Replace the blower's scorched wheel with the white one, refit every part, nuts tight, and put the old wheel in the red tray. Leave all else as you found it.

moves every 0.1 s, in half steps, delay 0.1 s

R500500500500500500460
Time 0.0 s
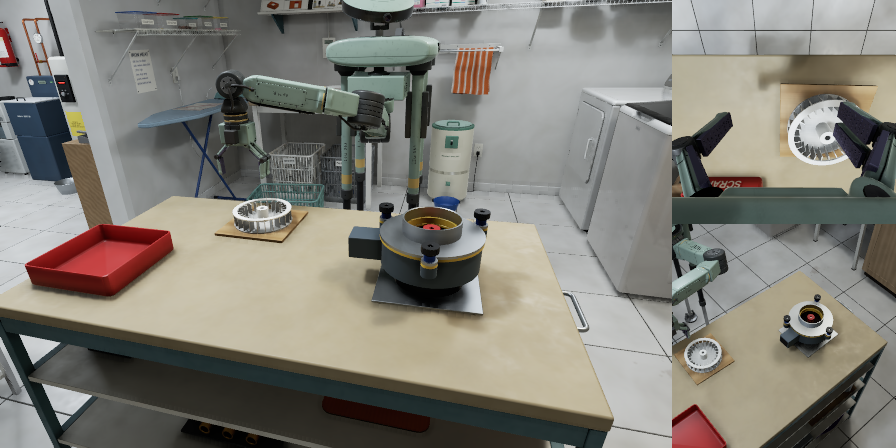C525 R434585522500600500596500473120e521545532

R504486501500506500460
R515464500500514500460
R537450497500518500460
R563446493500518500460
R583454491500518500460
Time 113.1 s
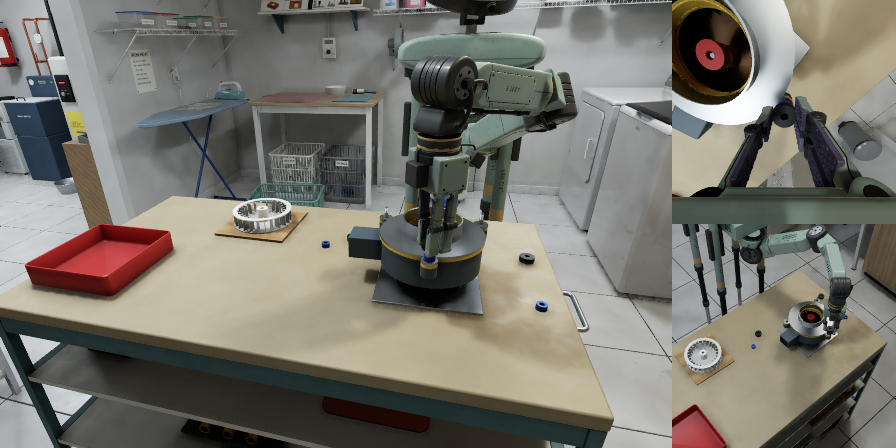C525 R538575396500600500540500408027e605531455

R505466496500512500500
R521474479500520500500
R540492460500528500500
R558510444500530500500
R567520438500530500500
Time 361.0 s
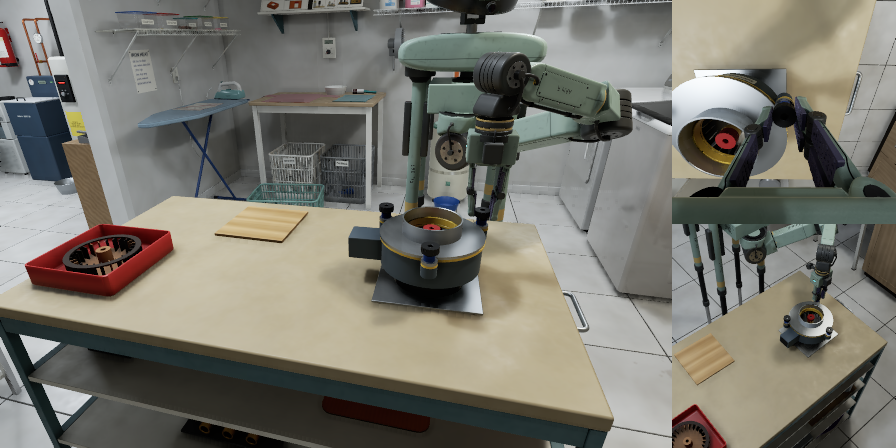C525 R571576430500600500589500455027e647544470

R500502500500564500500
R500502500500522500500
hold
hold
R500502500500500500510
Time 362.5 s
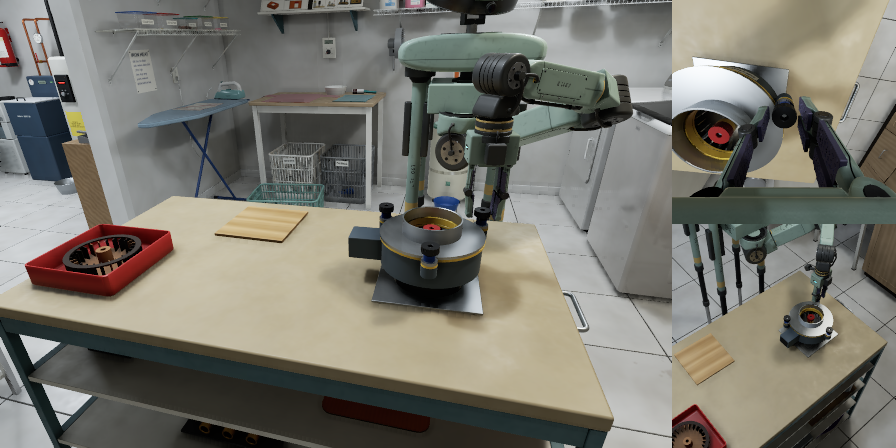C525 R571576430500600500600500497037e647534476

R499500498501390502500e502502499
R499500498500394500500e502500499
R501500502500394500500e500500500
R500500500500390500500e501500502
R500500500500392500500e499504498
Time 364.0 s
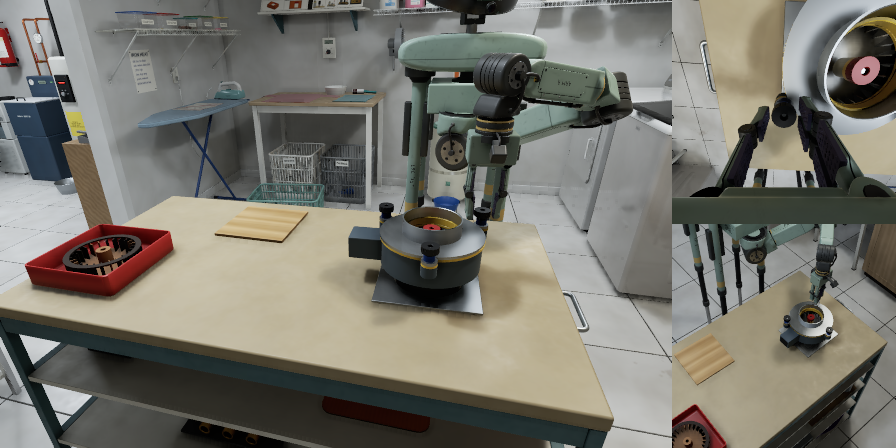C525 R571576430500600500401500510037e647534476

R500500500500392500500e499496503
R500500500500394500500e500500500
R500500500500392500500e499502498
R500500500501390502500e500498500
R500500500500390500500e499492504
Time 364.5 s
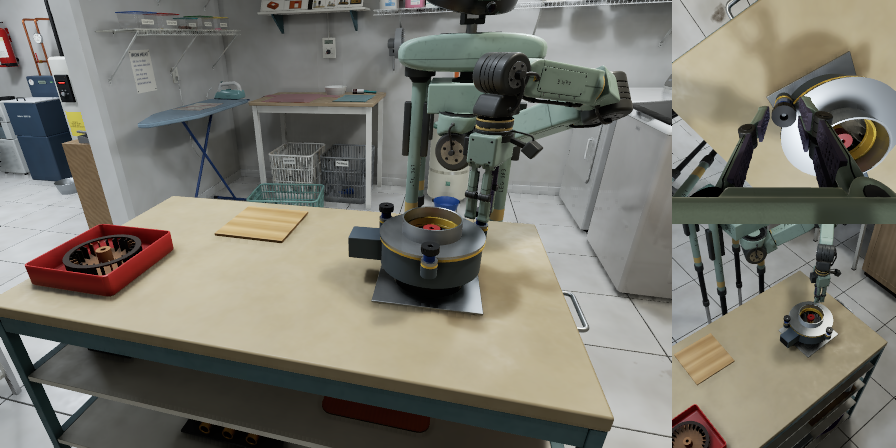C525 R571576430500600500439500420037e647534476

R500500500502392499500e497490505
R500500500500418500500
R500500500500460500500
hold
hold
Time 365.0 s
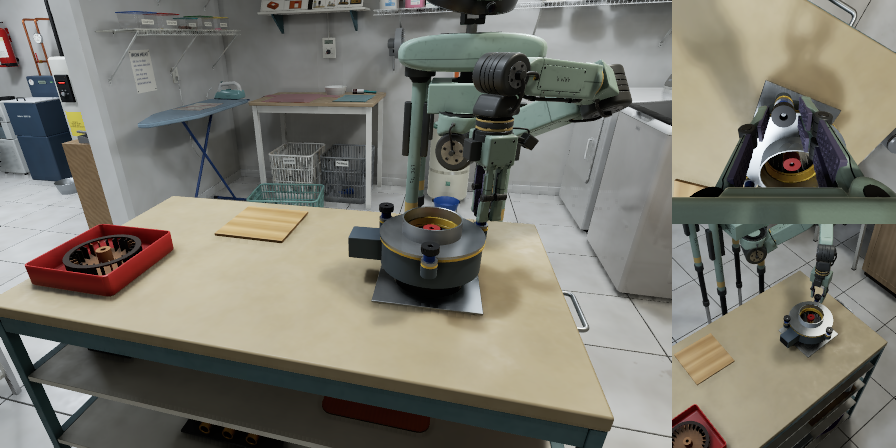C525 R571576430500600500514500401037e646530478

R500500500500500500480
hold
hold
hold
hold
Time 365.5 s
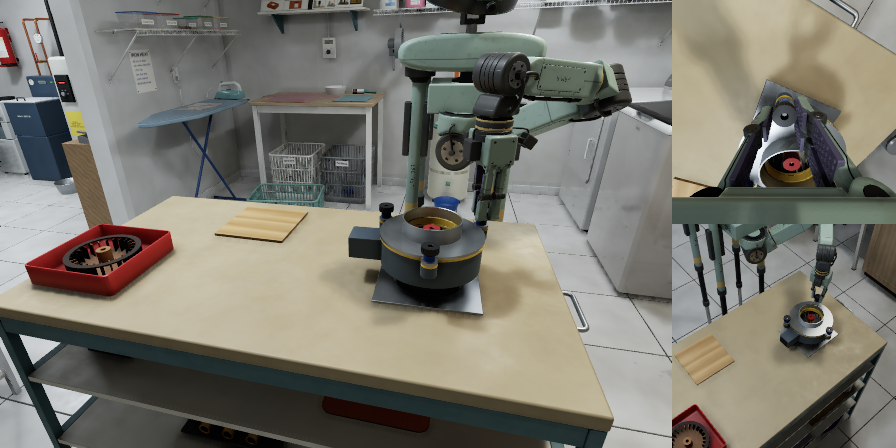C525 R571576430500600500515500401028e646530478

hold
hold
hold
R501500497500508500500
R501500497500546500500e505528484
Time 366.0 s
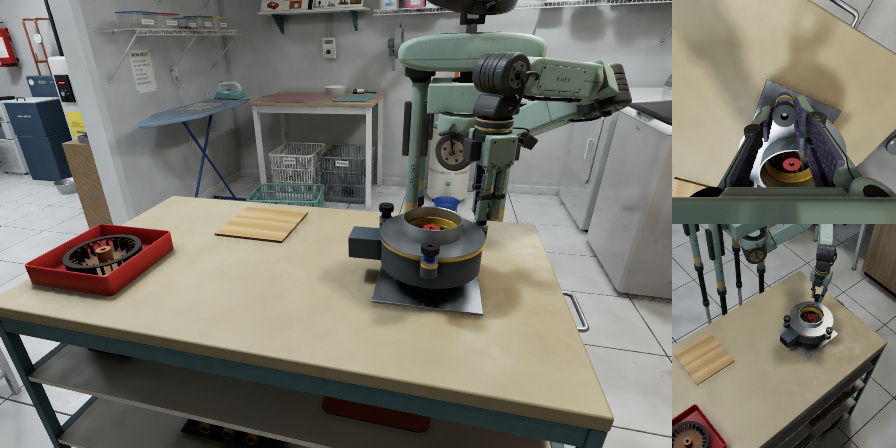C525 R571576430500600500514500401027e646530478

R501500497500586500500
R501500497500606500500
R499500498500608500500
R499500498500610500500e501532483
R499500498500608500500e499518490
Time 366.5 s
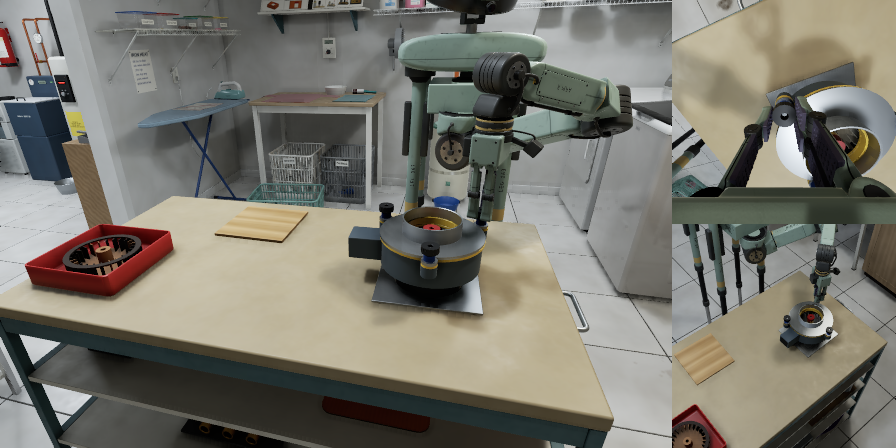C525 R571576430500600500435500424027e647540472

R499500498500610500500e501506497
R499500498501612502500e501506497
R499500498500612500500e501496502
R499500498498610501500e501498502
R497500499499610503500e501498504
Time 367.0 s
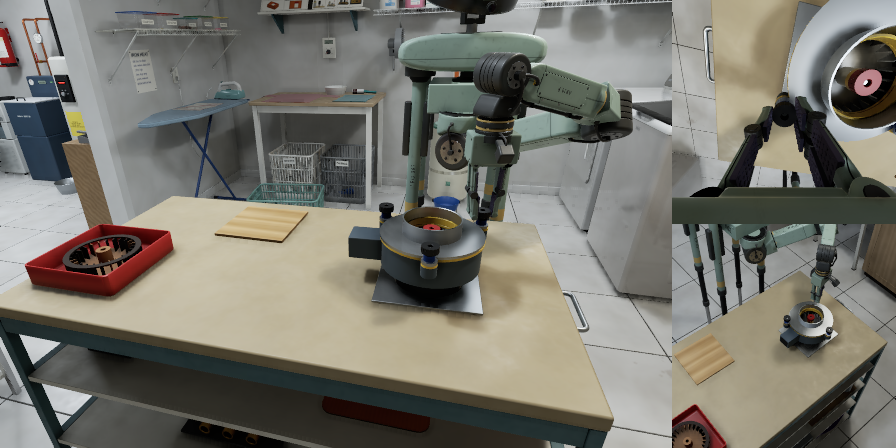C525 R571576430500600500404500527027e647542471

R497500499500608500500e499504498
R497500499500610500500e499504496
R498500501501610502500e501498502
R498500501501608502500e500500500
R498500501500610500500e501494504
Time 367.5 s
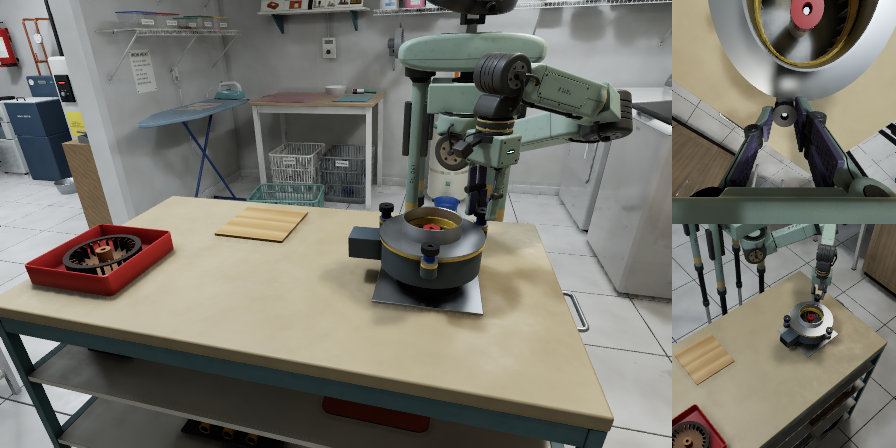C525 R571576430500600500464500593027e647542471

R498500501500610500500e501504497
R498500501500610500500e500500500
R499500503500612500500e500502500
R499500503500610500500e501498502
R501500502500610500500e501494504
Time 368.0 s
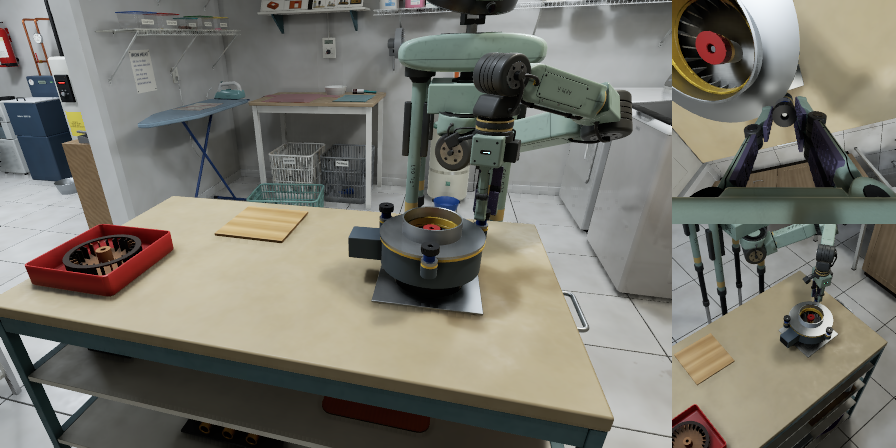C525 R571576430500600500569500572027e647542471

R501500502500610500500e502502499
R501500502500608500500e499504498
R501500502500610500500e499504498
R501500502500610500500e501496502
R501500502500610500500e501506497
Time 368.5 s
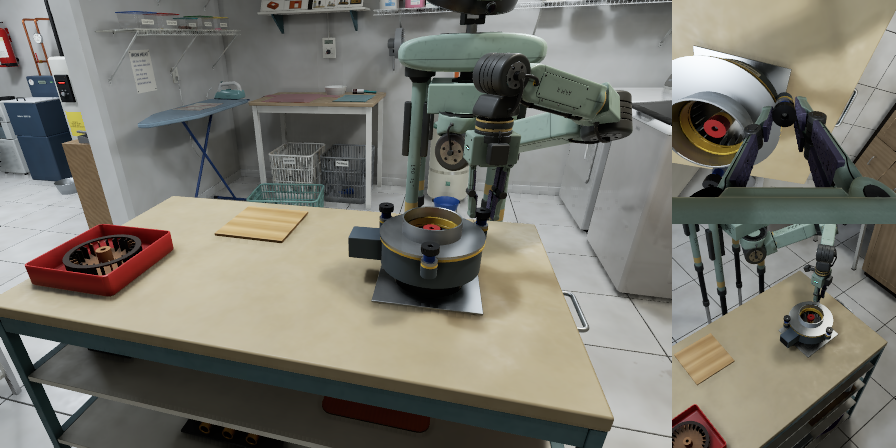C525 R571576430500600500599500488027e647542471

R502500499500612500500
R502500499500602500500e500512494
R502500499500562500500e502490506
hold
hold
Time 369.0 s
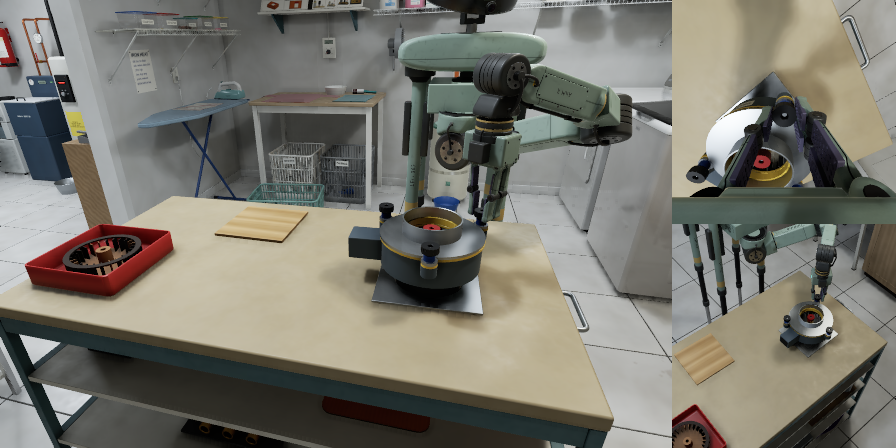C525 R571576430500600500560500420027e647544470

R502500499500500500500
hold
R502500499500500500510
hold
hold
R500500500500498500500
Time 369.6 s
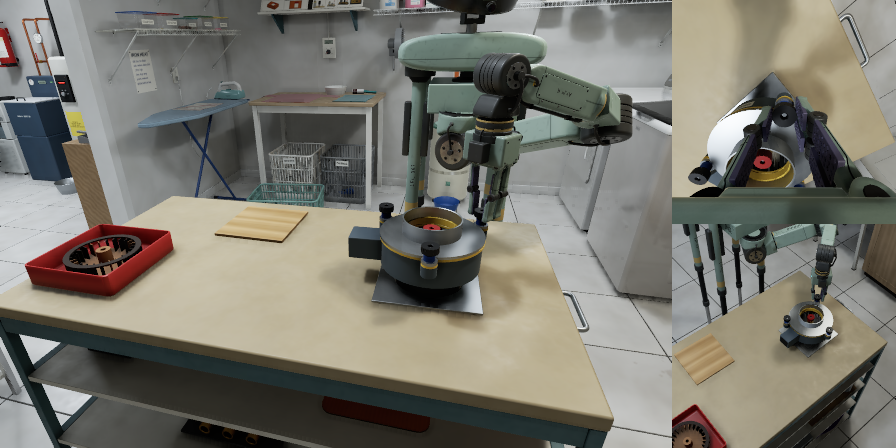C525 R571576430500600500559500419031e647544470

R500500500500490500500
R500500500500454500500
R500500500500414500500
R500500500500394500500e498452526
R500500500500388500500
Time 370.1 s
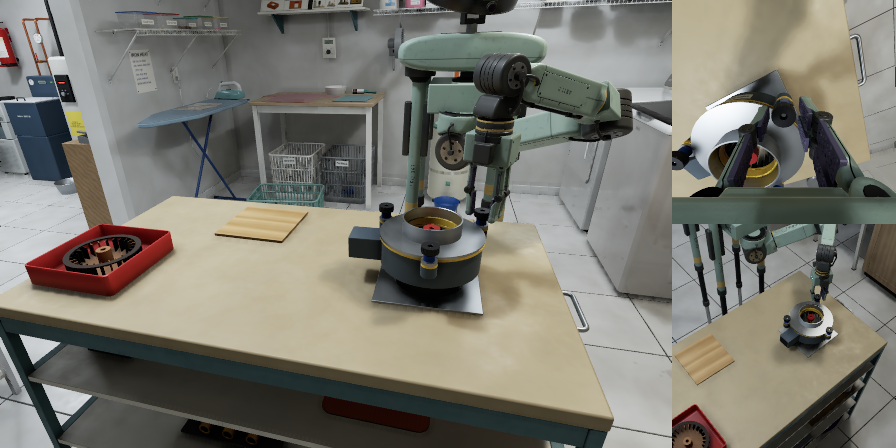C525 R571577430500600500588500452037e647537474

R500500500500390500500e498476515
R500500500501390502500e500490506
R500500500501392502500e501498502
R500498500500390500500e499502498
R500500500500390500500e498498501
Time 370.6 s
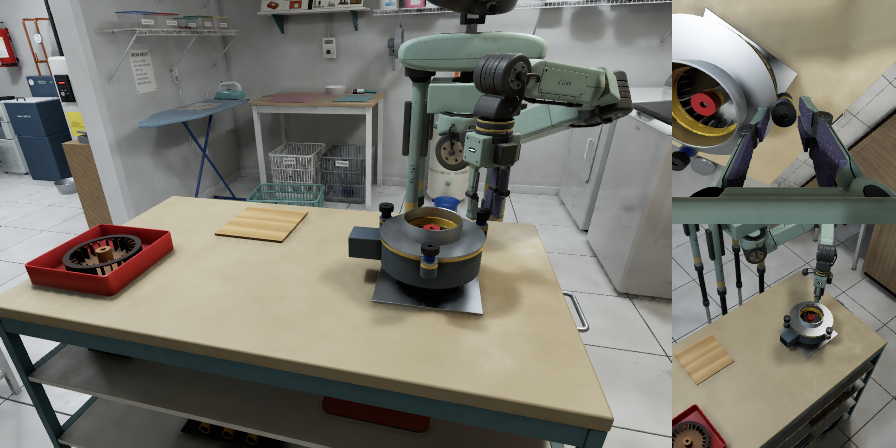C525 R571577430500600500591500542037e647533476

R500500500500390500500e499500498
R500500500500390500500e500498500
R500500500500392500500e500500500
R500500500500390500500e501510496
R500500500500390500500e501504497
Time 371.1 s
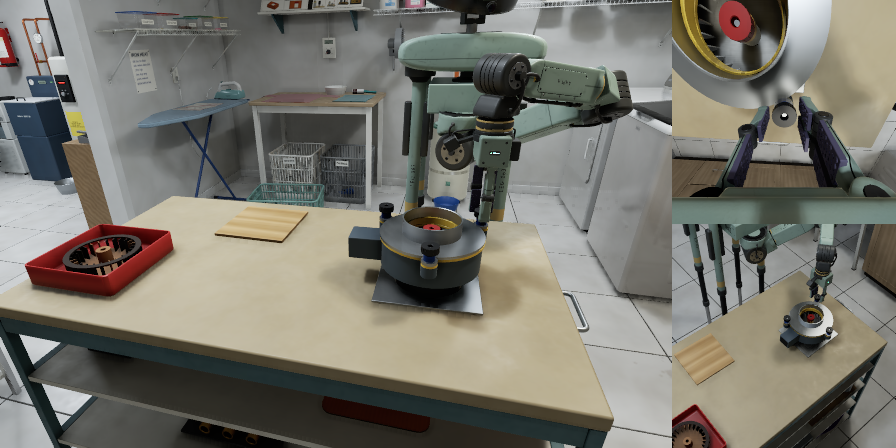C525 R571576430500600500510500600037e647533476

R500500500500392500500e500500500
R500500500500394500500e499502498
R500500500500390500500e501498502
R500500500500390500500e500500500
R500500500500388500500e501498502
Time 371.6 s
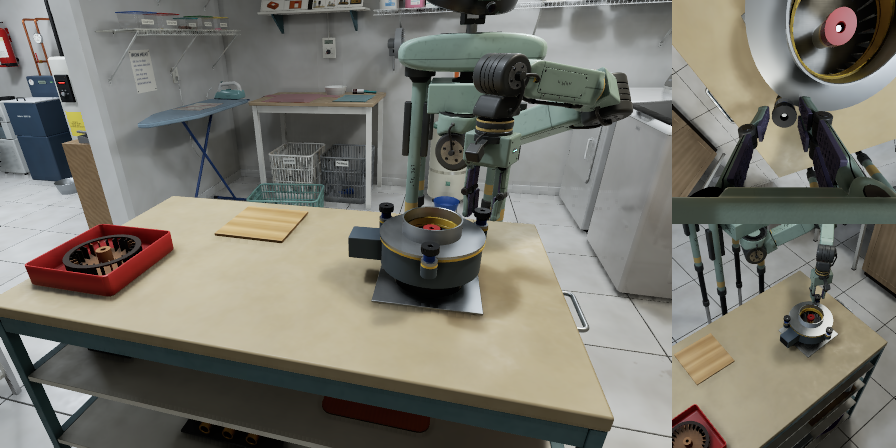C525 R571576430500600500414500551037e647534476

R498500501500390500500e501498502
R500500500500392500500e499502498
R500500500500392500500e501498502
R500500500500392500500e500500500
R500500500500390500500e501498502
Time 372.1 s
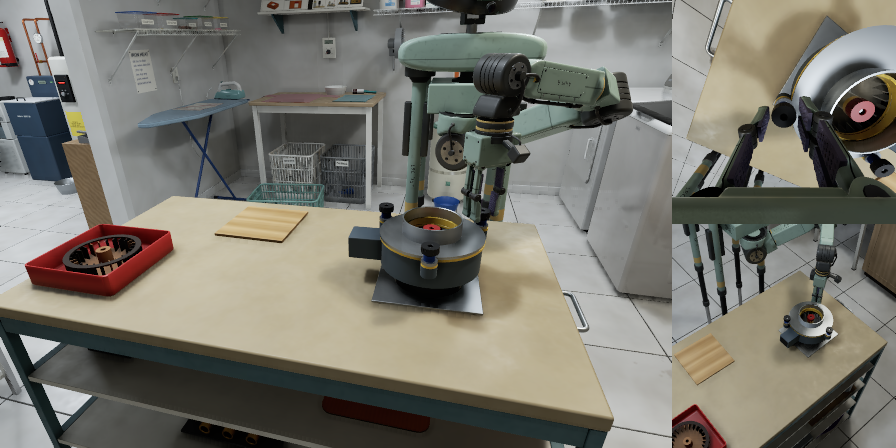C525 R571576430500600500408500461037e647534476

R500500500500390500500e501498502
R500500500500392500500e499502498
R500500500500392500500e501496502
R500500500500400500500
R501500502500436500500
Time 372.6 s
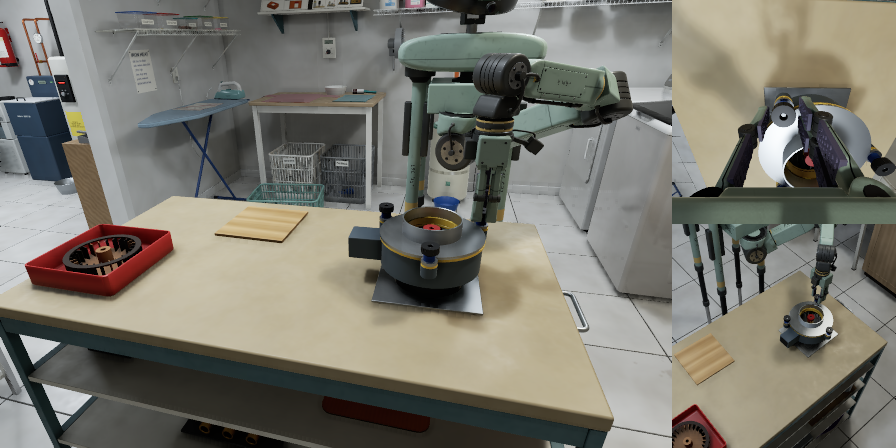C525 R571576430500600500496500400037e647531478

R500500500
hold
hold
R500500500500500500480
hold
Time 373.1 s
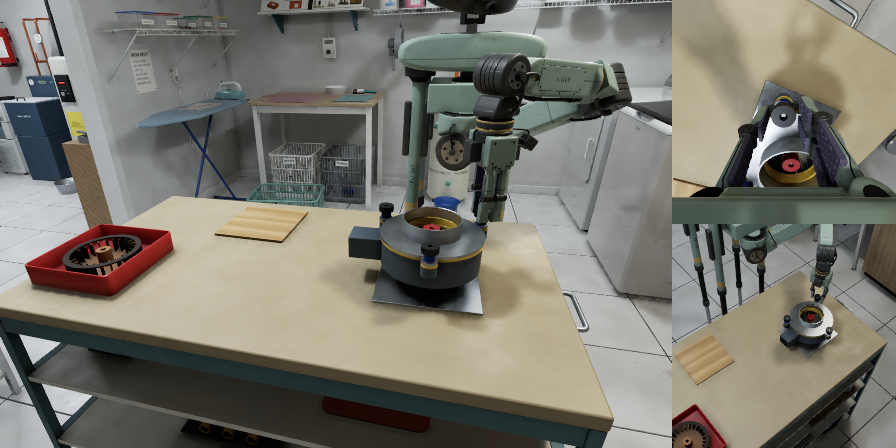C525 R571577430500600500515500401037e646530478

hold
hold
hold
hold
hold
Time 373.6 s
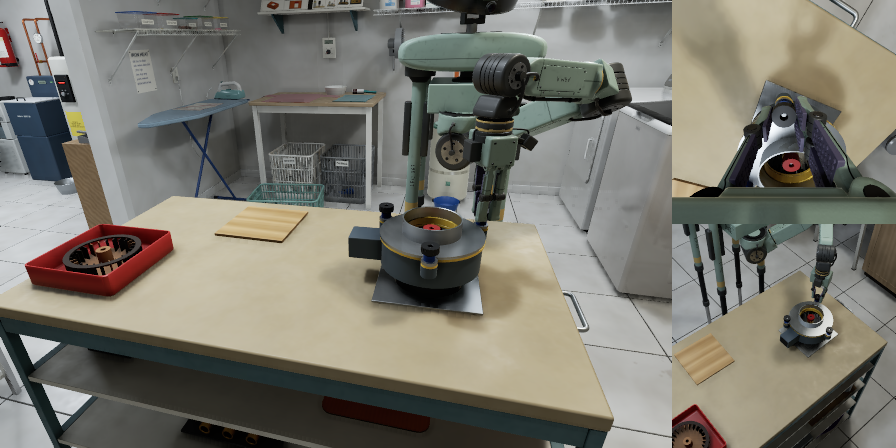C525 R571577430500600500515500401028e646530478

hold
R500500500500508500500
R500500500500546500500
R500500500500586500500e507544475
R500500500500606500500
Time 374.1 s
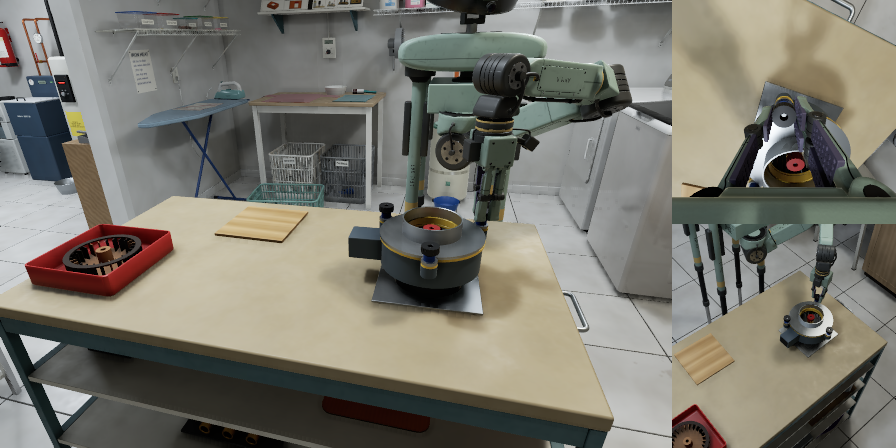C525 R571577430500600500500500400027e647531477

R500500500500608500500
R500500500500608500500
R500500500500608500500e499518490
R500500500500610500500e499508496
R500500500500610500500e500502500
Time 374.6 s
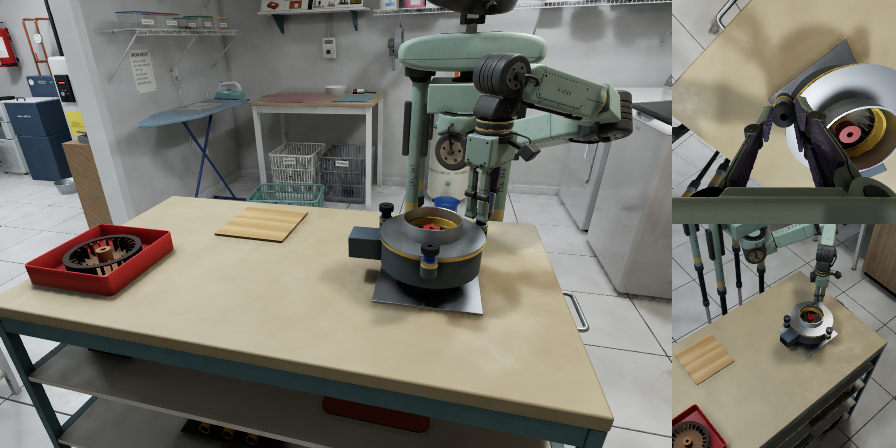C525 R571577430500600500410500456027e647542471

R500500500500610500500e501494502
R500500500500610500500e500498500
R500500500500610500500e499494503
R500500500500608500500e499504498
R500500500500608500500e499502498
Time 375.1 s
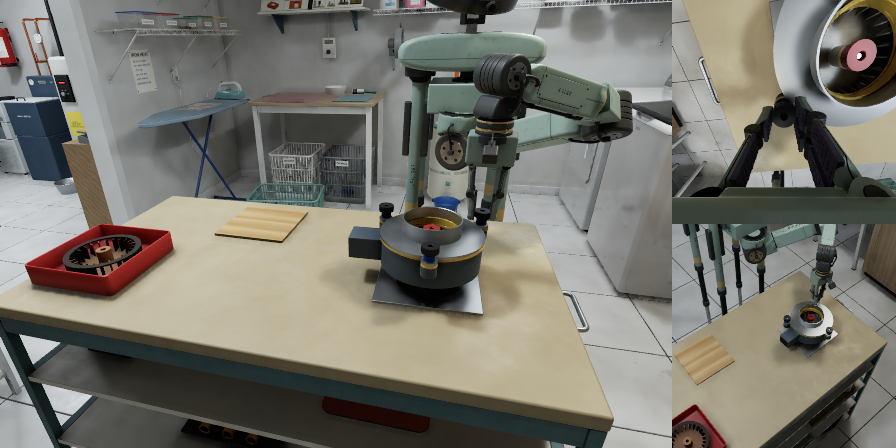C525 R571577430500600500412500547027e647542472

R500500500500612500500e499500498
R500500500500610500500e501498502
R500500500500608500500e501494504
R500500500500610500500e500500500
R500500500500610500500e499502498
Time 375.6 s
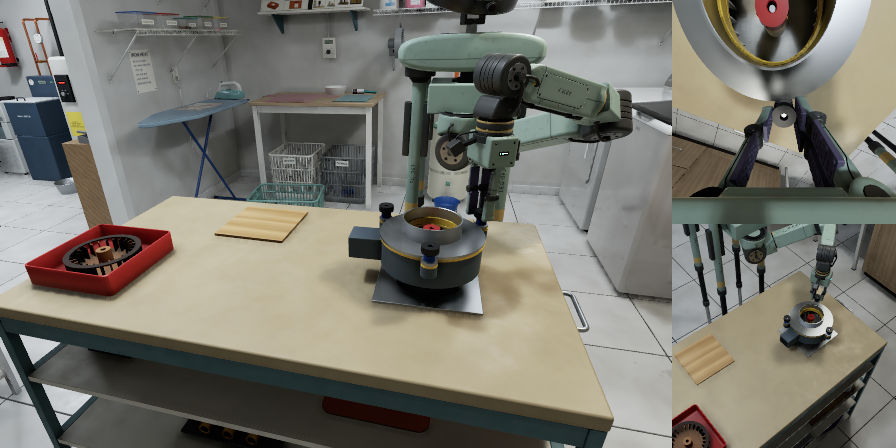C525 R571577430500600500504500600027e647542471

R500500500500610500500e499506496
R500500500500612500500e501496502
R500500500500608500500e499504498
R500500500500610500500e500500500
R500500500500610500500e500500500
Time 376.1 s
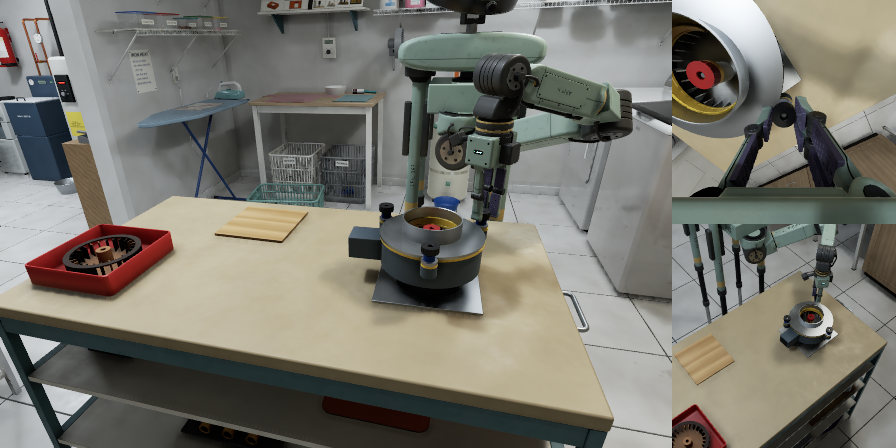C525 R571577430500600500583500556027e647543471

R500500500500608500500e501498502
R500500500500612500500e501496504
R500500500500608500500e502502499
R500500500500608500500
R500500500500604500500e499534482
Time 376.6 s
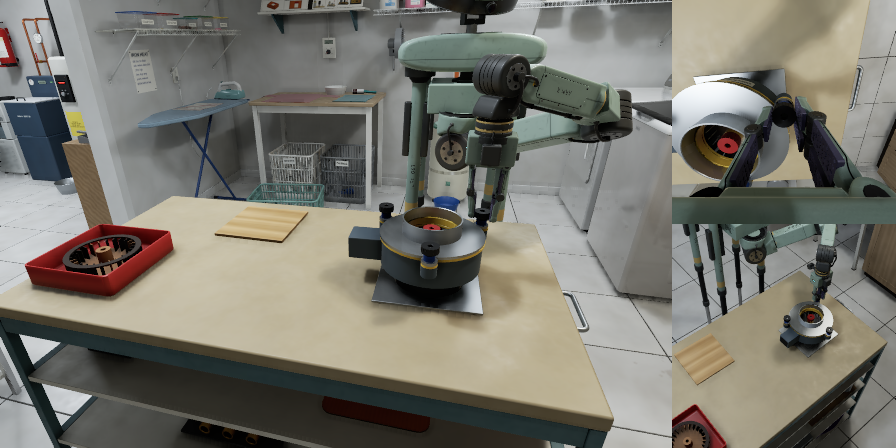C525 R571577430500600500591500458027e647542471

R500500500500564500500
R500500500500522500500
hold
hold
R500500500500500500510
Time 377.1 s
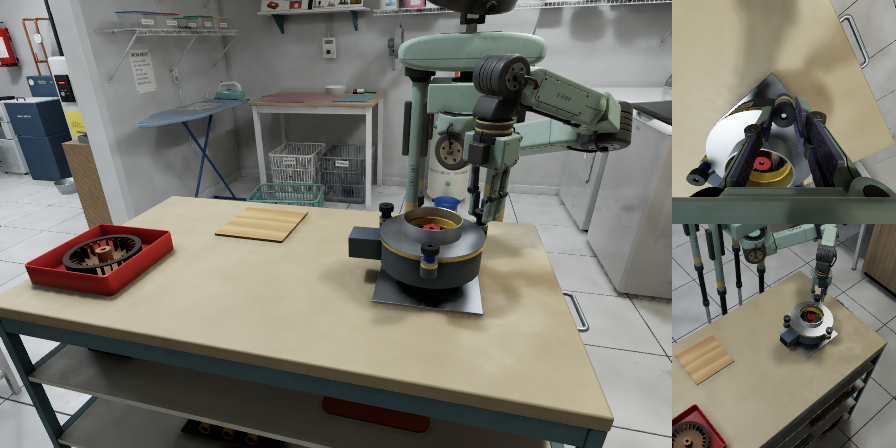C525 R571577430500600500559500419027e647547469

hold
hold
hold
R500500500500492500500
R500500500500454500500
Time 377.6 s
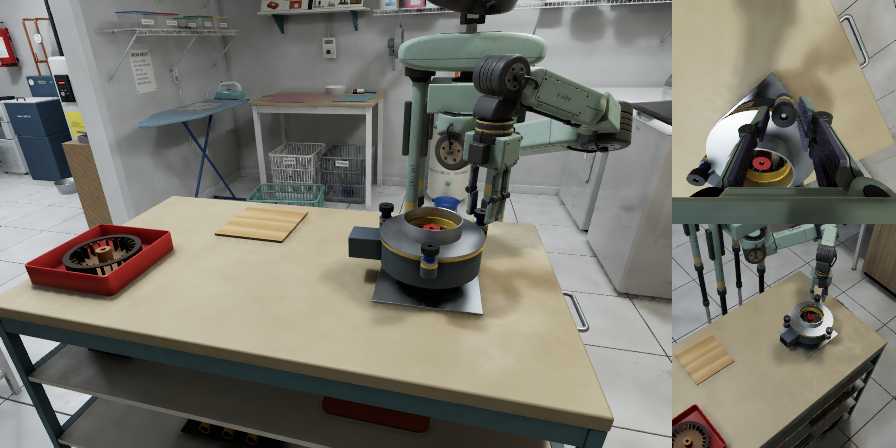C525 R571577430500600500559500419037e647547469

R500500500500412500500
R500498500500394500500e504456526
R500498500501392502500
R500500500500390500500
R500500500500392500500e499470517
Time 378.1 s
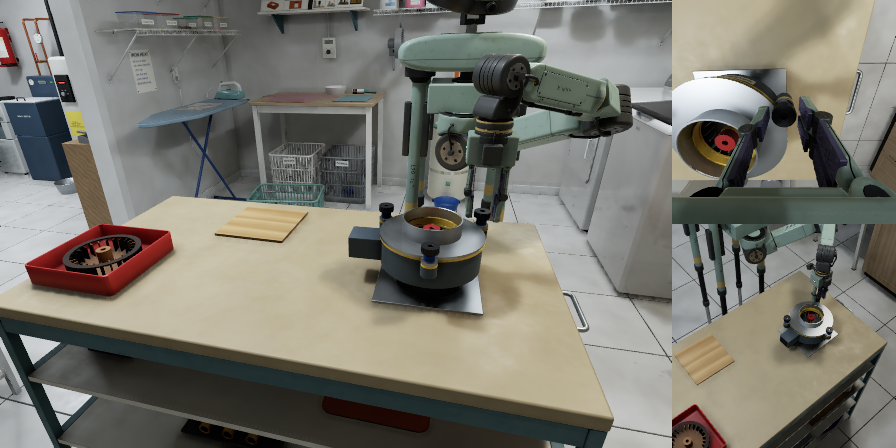C525 R571577430500600500599500483037e647538473

R500500500500392500500e502482512
R500500500500390500500e501498502
R500500500500392500500e501500502
R500500500500392500500e503500501
R500500500500390500500e502502499
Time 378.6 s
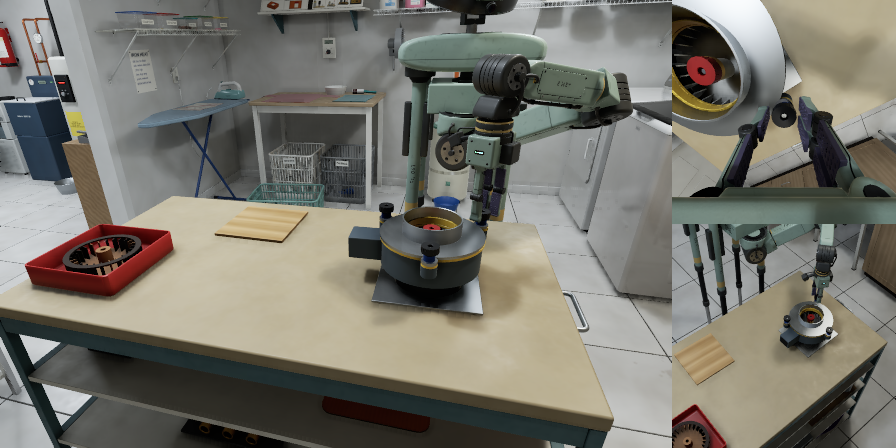C525 R571577430500600500566500575037e647534476

R500500500500390500500e501498502
R500500500500390500500e502502499
R500500500500390500500e500500500
R500500500500392500500e501500502
R500500500500392500500e500502500
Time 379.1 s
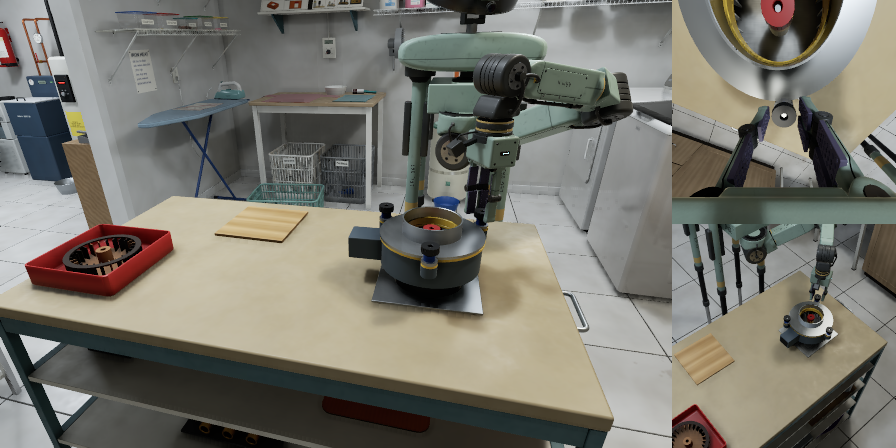C525 R571577430500600500469500595037e647534476

R500500500500390500500e501496502
R500500500500392500500e502500499
R500500500500390500500e501498502
R500500500500392500500e500500500
R500500500500390500500e500502500
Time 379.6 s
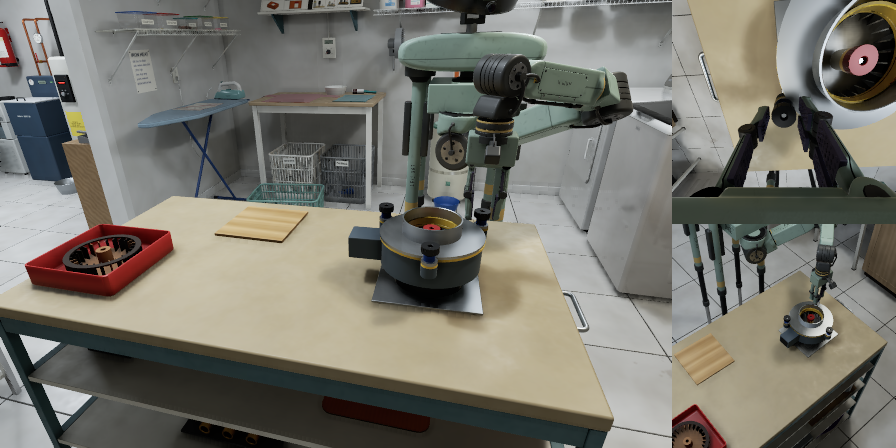C525 R571577430500600500401500512037e647534476

R500500500500390500500e499496503
R500500500500390500500e500500500
R500500500500390500500e502510493
R500500500500388500500e499502498
R500500500500398500500e499490504
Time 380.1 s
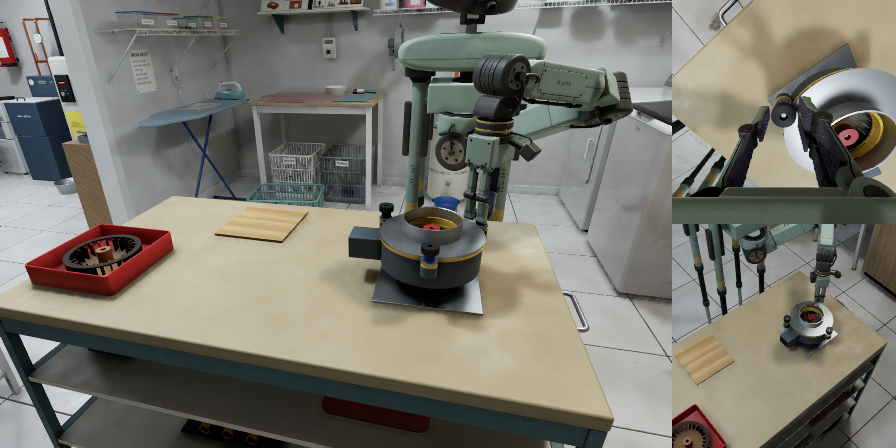C525 R571577430500600500431500427037e647534476

R500500500500436500500
hold
R500500500
R500500500501500502500
R500500500500500500480
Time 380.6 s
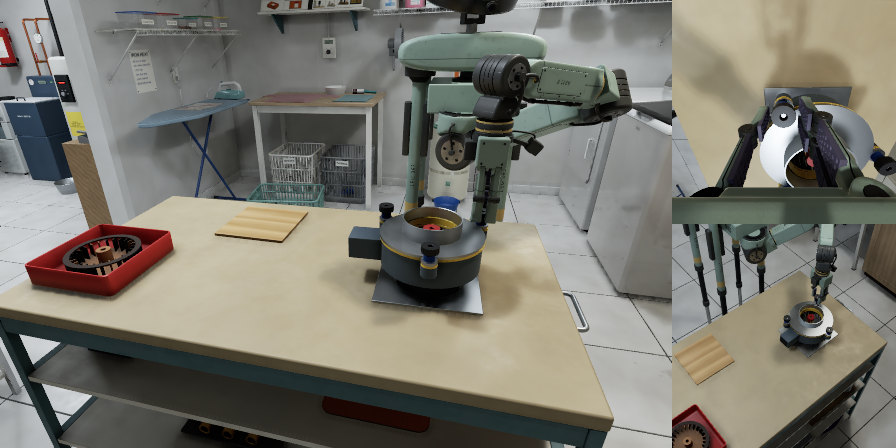C525 R571577430500600500474500404037e647533477

R500500500500500500500
hold
hold
hold
hold
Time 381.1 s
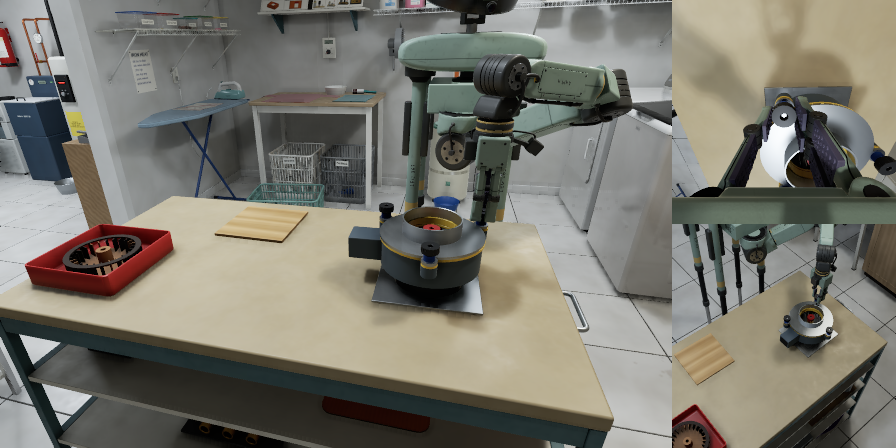C525 R571577430500600500474500403028e647533477

hold
hold
R500500500500508500500
R500500500500546500500e502526485
R500500500500588500500
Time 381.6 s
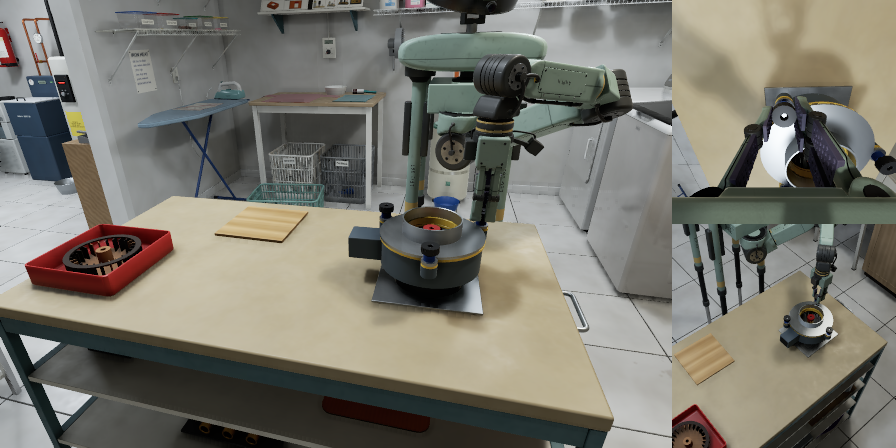C525 R571577430500600500467500405027e647535476

R500500500500606500500
R499500498500606500500
R499500498500610500500e499518490
R499500498500610500500e501496502
R500500500500608500500e503500501
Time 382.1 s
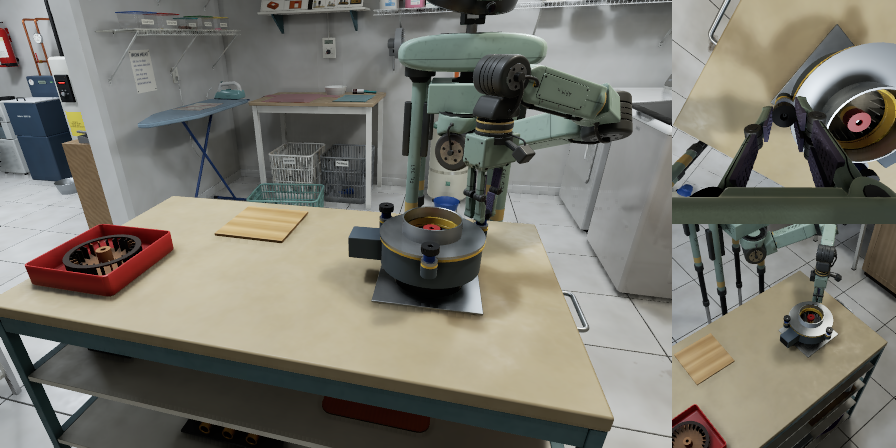C525 R571577430500600500406500466027e647542471

R500500500500610500500e502502499
R500500500500608500500e499504498
R500500500500610500500e501496504
R500500500501610502500e499504498
R500500500501610502500e500500500
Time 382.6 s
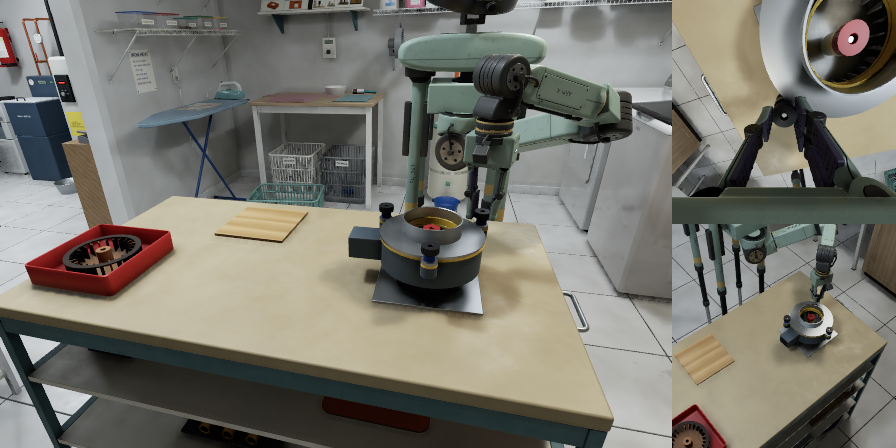C525 R571577430500600500423500563027e647542471

R498500501500610500500e500500500
R498500501500610500500e500498500
R498500501500610500500e501494502
R500500500500610500500e500500500
R500500500500610500500e499504498
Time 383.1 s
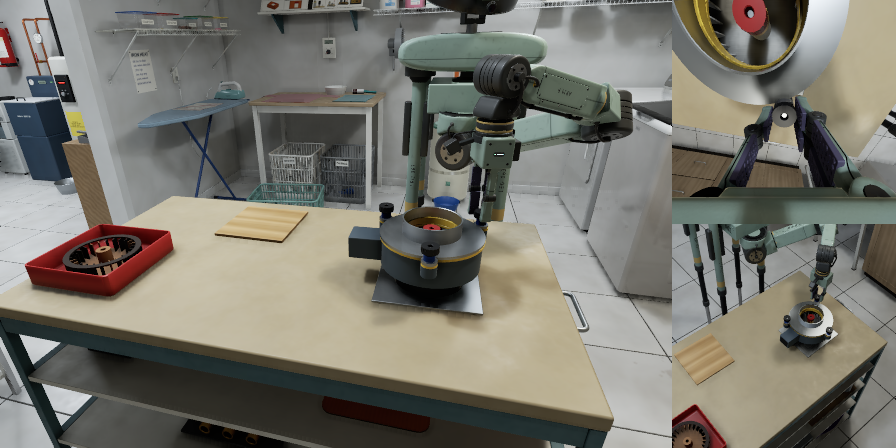C525 R571577430500600500514500599027e647542471

R500500500500612500500e499504498
R500500500500610500500e501496504
R500500500500610500500e499506496
R500500500500610500500e499502498
R500500500500610500500e503500501
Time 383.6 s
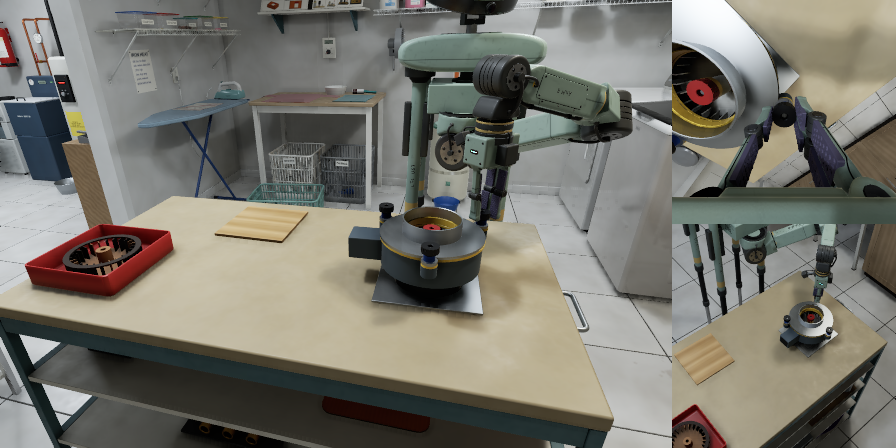C525 R571577430500600500593500538027e647543471

R500500500500610500500e501494504
R500500500500610500500
R501500502500612500500e500514494
R503500501500606500500e499504498
R502500499500568500500
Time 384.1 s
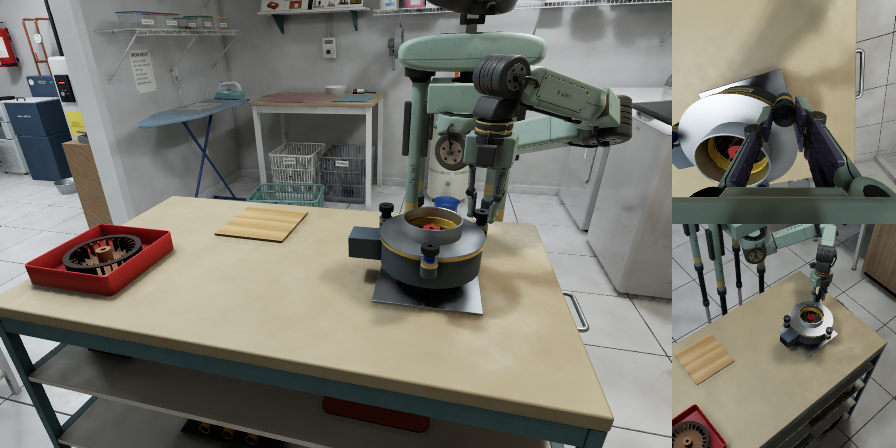C525 R571577430500600500575500434028e647544470

hold
hold
hold
R500500500500500500500
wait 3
R500500500500500500518
